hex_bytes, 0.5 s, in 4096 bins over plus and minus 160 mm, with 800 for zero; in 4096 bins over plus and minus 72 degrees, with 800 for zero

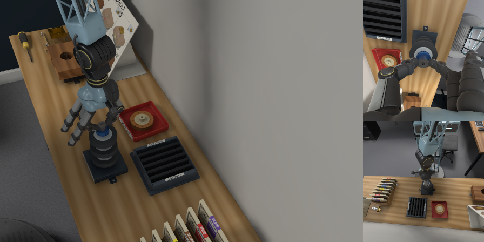R -162 928 818, 1 100 0, -86 1 -52, 21, tips 0 -24 175, 30 108 170, 0 21 177, -30 108 171. Camera 1944, 7 74 67, 100 -9 0

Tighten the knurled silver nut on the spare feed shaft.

8057F67F78047FF7D6F2880070E8588008008008009558A1800800800
